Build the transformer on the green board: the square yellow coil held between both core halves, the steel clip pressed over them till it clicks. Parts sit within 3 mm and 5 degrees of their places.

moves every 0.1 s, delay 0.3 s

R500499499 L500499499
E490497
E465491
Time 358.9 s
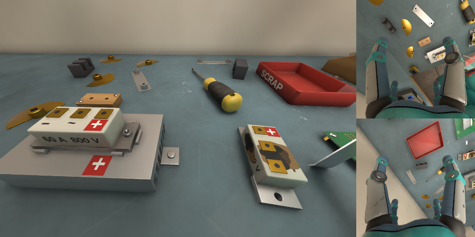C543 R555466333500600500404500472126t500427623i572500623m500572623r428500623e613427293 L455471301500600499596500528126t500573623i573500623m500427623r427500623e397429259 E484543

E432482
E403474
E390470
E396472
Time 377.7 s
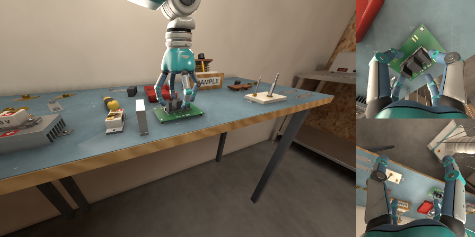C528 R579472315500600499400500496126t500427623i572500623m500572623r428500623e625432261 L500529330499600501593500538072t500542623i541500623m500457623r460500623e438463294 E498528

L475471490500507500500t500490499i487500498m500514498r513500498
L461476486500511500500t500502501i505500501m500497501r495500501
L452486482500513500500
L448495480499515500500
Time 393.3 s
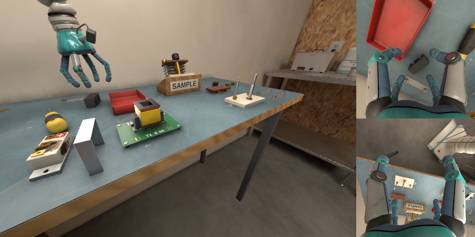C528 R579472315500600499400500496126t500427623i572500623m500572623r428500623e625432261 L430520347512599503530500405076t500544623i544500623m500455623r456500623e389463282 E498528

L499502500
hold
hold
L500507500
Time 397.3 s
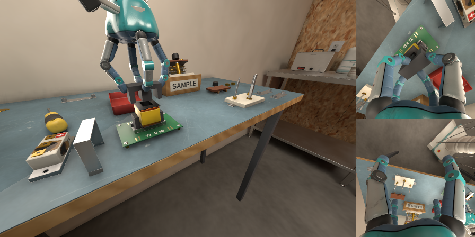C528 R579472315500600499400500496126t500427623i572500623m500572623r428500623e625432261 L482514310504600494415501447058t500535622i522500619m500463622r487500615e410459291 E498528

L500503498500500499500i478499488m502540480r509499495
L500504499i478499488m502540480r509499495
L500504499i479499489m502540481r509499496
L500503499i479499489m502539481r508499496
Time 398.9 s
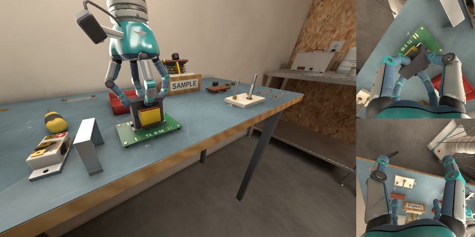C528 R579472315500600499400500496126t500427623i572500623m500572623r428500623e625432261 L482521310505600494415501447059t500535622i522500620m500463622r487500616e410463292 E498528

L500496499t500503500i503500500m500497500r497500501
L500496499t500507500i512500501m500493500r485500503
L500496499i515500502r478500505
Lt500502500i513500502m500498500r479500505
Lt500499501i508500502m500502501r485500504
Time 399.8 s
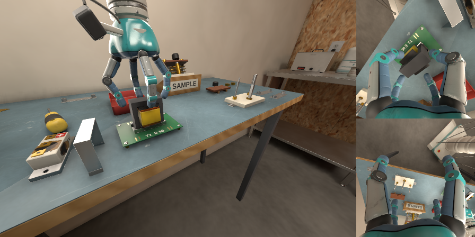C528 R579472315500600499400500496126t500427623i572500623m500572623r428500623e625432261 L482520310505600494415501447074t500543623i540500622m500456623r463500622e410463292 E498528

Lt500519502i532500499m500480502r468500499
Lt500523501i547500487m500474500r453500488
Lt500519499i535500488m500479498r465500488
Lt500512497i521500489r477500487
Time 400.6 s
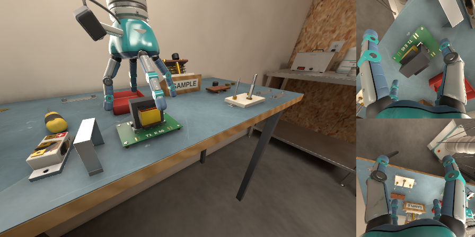C528 R579472315500600499400500496126t500427623i572500623m500572623r428500623e625432261 L482520310505600494415501447126t500570624i590500614m500429624r410500614e410463292 E498528

L500484499500499500500t500487500i501500499m500512500
L497480495500492501500t500489500m500511500
L492483488500480501500t500492499m500510499
L489489484500472501500t500494500m500510500
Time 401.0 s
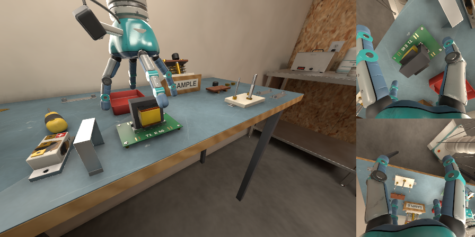C528 R579472315500600499400500496126t500427623i572500623m500572623r428500623e625432261 L482520310505600494415501447126t500570623i596500609m500430624r404500609e410463291 E498528

L487494482500468502500t500495500m500511500
L487497481500468502500t500494500m500504500
L487498482500468502500t500494500m500504500e488490493
L487499482500467502500t500500501m500507499e487488492
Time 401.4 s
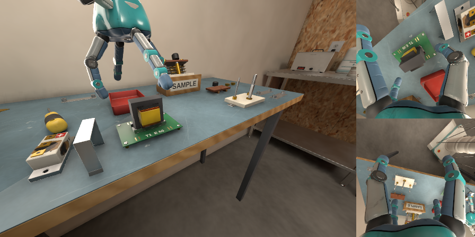C528 R579472315500600499400500496126t500427623i572500623m500572623r428500623e625432261 L479513306505600495431500427099t500556623i596500608m500444623r404500609e406458290 E498528

L488500481500467502500t500485499i497500502m500530494r503500502
L488502481500467502500t500498500i501500500m500501500r500500499
L488502482500467501500m500495501r499500499
L488504483500468501500t500504500m500486502
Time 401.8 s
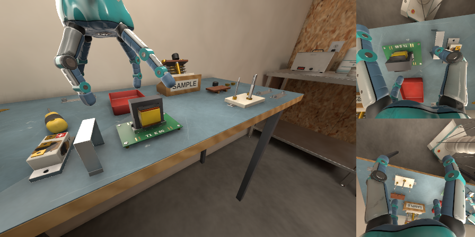C528 R579472315500600499400500496126t500427623i572500623m500572623r428500623e625432261 L474513298504600498473499404086t500551624i596500608m500452623r404500609e400454287 E498528

L488506484500470502500m500493500r499500500
L490508486500475502500
L494509490500483501500
L497507494500491500500
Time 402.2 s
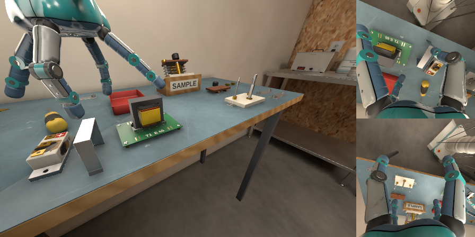C528 R579472315500600499400500496126t500427623i572500623m500572623r428500623e625432261 L469514291502600500520499402079t500548624i597500608m500456623r404500608e396452284 E498528

hold
hold
L500499499
hold
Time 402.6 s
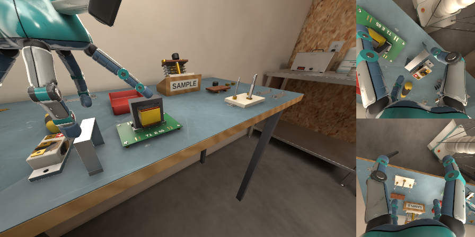C528 R579472315500600499400500496126t500427623i572500623m500572623r428500623e625432261 L466518287500600500546500411081t500547623i597500608m500453623r404500609e394452283 E498528

L500504499
L499512500500500501500e501503502
L499516499t500492500m500508500
L500515499t500488500m500512500
L500510499t500488500m500512500
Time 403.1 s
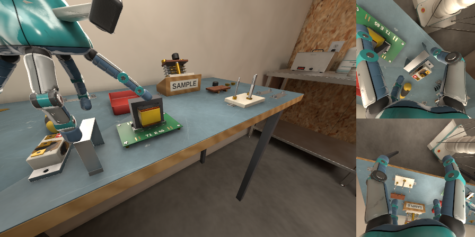C528 R579472315500600499400500496126t500427623i572500623m500572623r428500623e625432261 L465520287500600500546500411082t500547623i597500608m500452623r404500609e394453283 E498528

L500504499t500494499i499500501m500509499
Lt500479493i496500504m500531490r502500502
Lt500464483i495500504m500549473r504500504
Lt500459477i495500504m500555462r507500505
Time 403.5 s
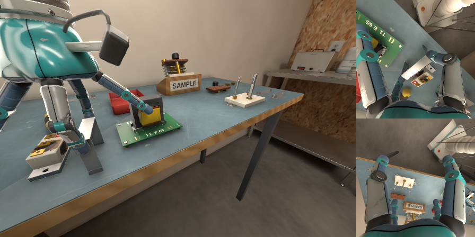C528 R579472315500600499400500496126t500427623i572500623m500572623r428500623e625432261 L465526287500600500546500411066t500539624i597500608m500460623r404500609e395455284 E498528

Li495500504r506500505
Lt500459476i495500504m500555460r505500504
L500493500i495500504m500555461r506500504
L500483500t500460477i494500504r504500503
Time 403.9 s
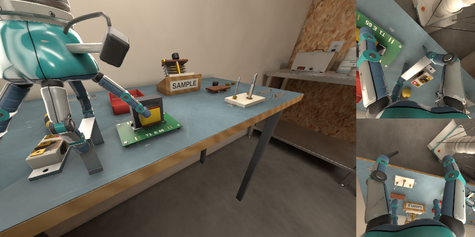C528 R579472315500600499400500496126t500427623i572500623m500572623r428500623e625432261 L465526287500600500546500411062t500536623i592500612m500461623r410500613e395455284 E498528

L502469502500504500500
L504456505500510500500i496500502r503500502
L508453509500519500500i496500502m500556460r501500501
L511460513500527500500i496500502
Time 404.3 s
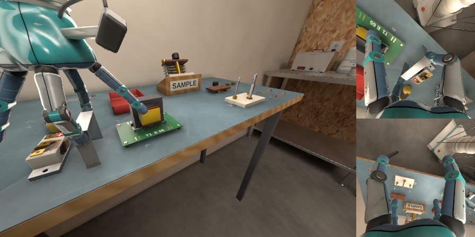C528 R579472315500600499400500496126t500427623i572500623m500572623r428500623e625432261 L465521287500600500545500411062t500536622i585500617m500460623r414500617e395454284 E498528

L514471516500533500500i495500502
L515482518500535501500e516496507
L514491518501535501500i496500502
L514496517501535500500
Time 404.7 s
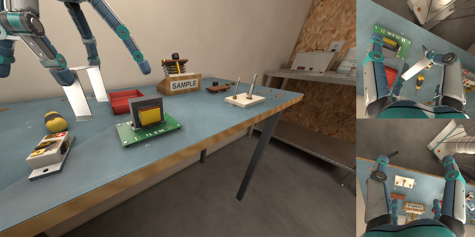C528 R579472315500600499400500496126t500427623i572500623m500572623r428500623e625432261 L469504292500600500515500401062t500536622i581500620m500460623r416500618e396446282 E498528

L514499517500535500500
L514500518500535501500
L514501517500534500500
L514502516501533500500
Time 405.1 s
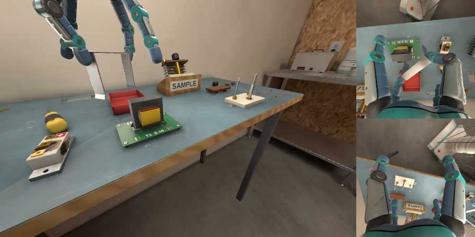C528 R579472315500600499400500496126t500427623i572500623m500572623r428500623e625432261 L475501300500600500464500407062t500536622i576500622m500460623r416500618e403447286 E498528

L511504513501528500500
L507507508501519500500
L504506504500511500500
hold
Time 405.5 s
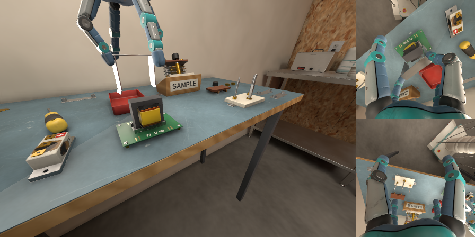C528 R579472315500600499400500496126t500427623i572500623m500572623r428500623e625432261 L481502307500600501424500435062t500536622i576500622m500460623r416500618e410451289 E498528

hold
L500498499501500500500
hold
hold
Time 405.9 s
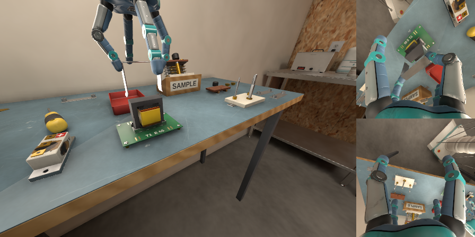C528 R579472315500600499400500496126t500427623i572500623m500572623r428500623e625432261 L483504309500600500416500446062t500536622i576500622m500460623r416500618e412454291 E498528

L500503499
L499508498499501499500
L499510498
L500510499
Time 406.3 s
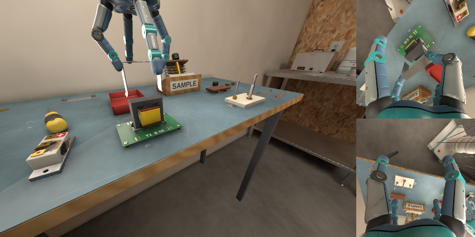C528 R579472315500600499400500496126t500427623i572500623m500572623r428500623e625432261 L483504309500600501416501446062t500536622i576500622m500460623r416500618e412454291 E498528

L500513499
L500517499
L500520499e499507501
L500520499e499508501
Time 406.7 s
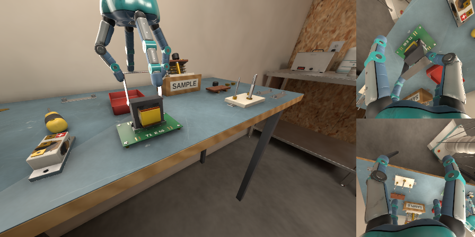C528 R579472315500600499400500496126t500427623i572500623m500572623r428500623e625432261 L483509309501600500415501447062t500536622i576500622m500460623r416500618e412456291 E498528

L500516499
L500513499
L500510499
L500508499
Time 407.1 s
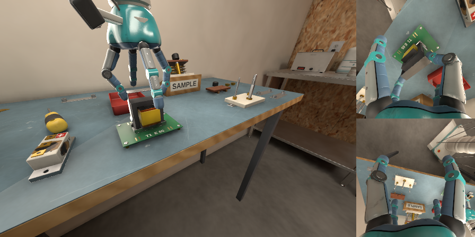C528 R579472315500600499400500496126t500427623i572500623m500572623r428500623e625432261 L482518309501600500415501447062t500536622i576500622m500460623r416500618e411460292 E498528

L500508499
L500511499
L500511499t500460477m500555462
hold
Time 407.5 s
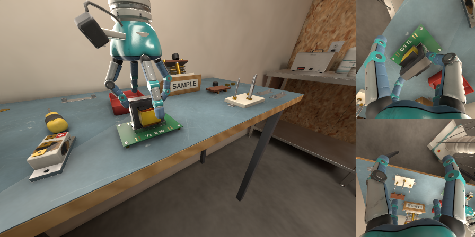C528 R579472315500600500400500496126t500427623i572500623m500572623r428500623e625432261 L483521309501600501415501447062t500536622i576500622m500460622r416500618e411463292 E498528

hold
L499513499
L499515499
L499517499
L499518498
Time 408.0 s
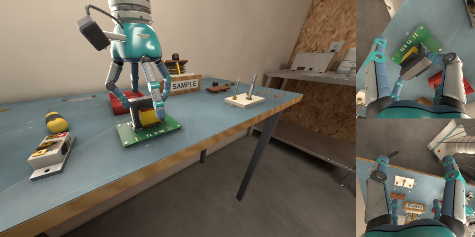C528 R579472315500600500400500496126t500427623i572500623m500572623r428500623e625432262 L483522309501600501415502447062t500536622i576500622m500461622r416500618e411463292 E498528

L499519498
L498518498
L498519498
L498517498
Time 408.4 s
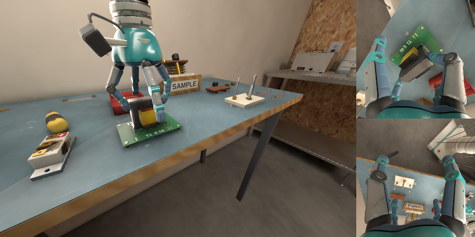C528 R579472315500600500400500496126t500427623i572500623m500572623r428500623e625432262 L483523309501600501415502447062t500537621i576500622m500462621r416500618e411464292 E498528

L498517498
hold
hold
L498509499
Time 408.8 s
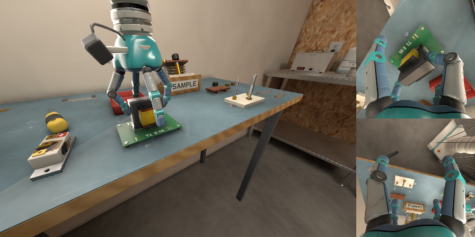C528 R579472315500600500400500496126t500427623i572500623m500572623r428500623e625432262 L483526309501600501415502447062t500537621i576500622m500461621r416500618e411465293 E498528

L498506498
L498505498
hold
L498506498499500501500
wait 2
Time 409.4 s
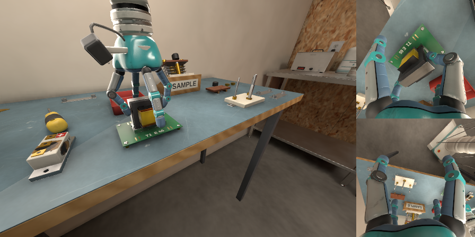C528 R579472315500600499400500496126t500427623i572500623m500572623r428500623e625432261 L483525309501600501415502447062t500537621i576500622m500461622r416500618e411465292 E498528

L498505498
L498504499
hold
hold
L498500498
L498497498
L499496498
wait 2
L498497498t500477492m500534488
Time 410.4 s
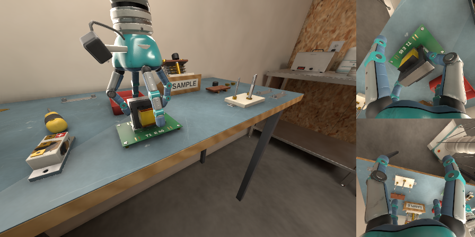C528 R579472315500600499400500496126t500427623i572500623m500572623r428500623e625432261 L483525309501600500415501447062t500537621i576500622m500461622r416500618e411465292 E498528

L498498498t500499500m500501501
L499499499t500502500m500499500
L499498499t500503500m500499500
L499489499t500503500m500499500
L500476499t500506500i506500497m500496500r496500498
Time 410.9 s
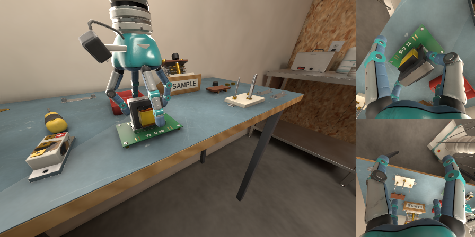C528 R579472315500600499400500496126t500427623i572500623m500572623r428500623e625432261 L482525309501600501415501447066t500538622i576500622m500459623r416500618e411465292 E498528

L499460497t500506501i512500493m500496500r495500496
L497451493t500505501i515500490r495500496
L493450486i513500492r492500494
L490455480i510500493r492500494
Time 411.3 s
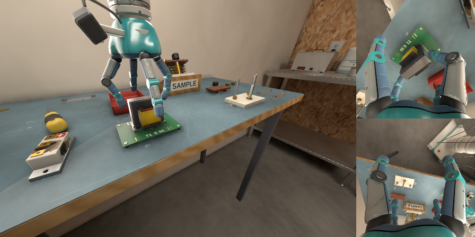C528 R579472315500600499400500496126t500427623i572500623m500572623r428500623e625432261 L482519308500600500415500447074t500543622i579500621m500455623r415500617e411462292 E498528

L490468481r494500495
L492480485i503500498
L496491492r498500498
Lr497500497
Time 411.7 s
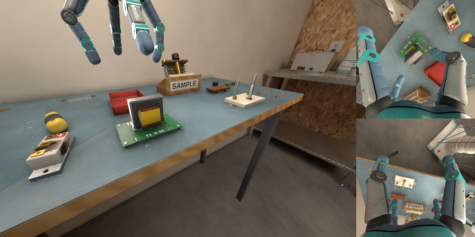C528 R579472315500600499400500496126t500427623i572500623m500572623r428500623e625432261 L479499303501600500415501447080t500546623i594500610m500453623r406500611e408452289 E498528

L500499499i501500499
Li502500498
Lr498500498
hold
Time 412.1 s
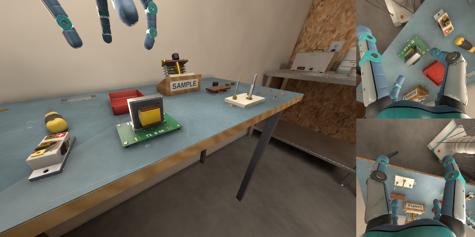C528 R579472315500600499400500496126t500427623i572500623m500572623r428500623e625432261 L477496300500600500415500447080t500546623i595500610m500453623r406500611e406449287 E498528

hold
hold
Lr498500498
hold
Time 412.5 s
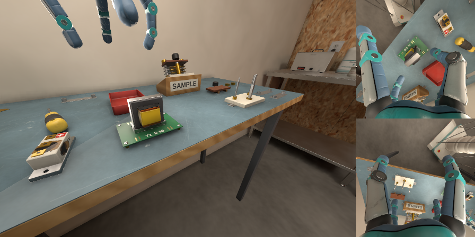C528 R579472315500600499400500496126t500427623i572500623m500572623r428500623e625432261 L477496300500600500415500447080t500546623i595500610m500453623r407500611e406449287 E498528

hold
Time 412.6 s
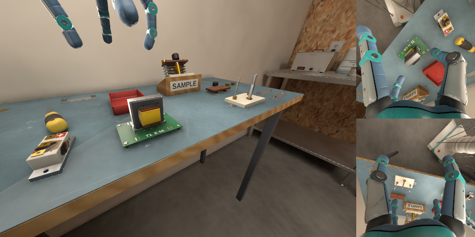C528 R579472315500600499400500496126t500427623i572500623m500572623r428500623e625432261 L477496300500600500415500447080t500546623i595500610m500453623r407500611e406449287 E498528

Lr498500498
hold
Lr498500498
Lr496500496
done
